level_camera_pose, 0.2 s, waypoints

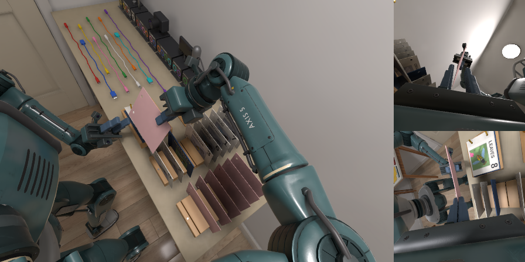R -31 415 280, -59 81 -1, 71 52 48, 1. L -158 519 332, 73 -68 8, -60 -68 -42, 26. Base. Camera 665, 12 85 52, 99 -14 0
R492604320441581499571552548001 L460630333573432508440432458026 B500500500

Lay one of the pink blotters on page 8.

R484604335431572494564564543000 L461627333570429506438435456026
